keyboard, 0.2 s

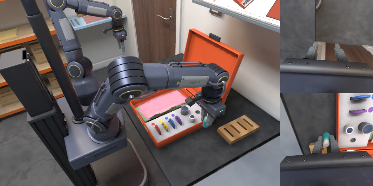R 207 617 515, 0 100 0, -43 0 90, 20. L -177 576 1126, 0 100 0, -43 0 90, 47. Base. Camera 725, -7 65 76, 99 10 0

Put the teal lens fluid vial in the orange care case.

R> d1 r1 w45 x20
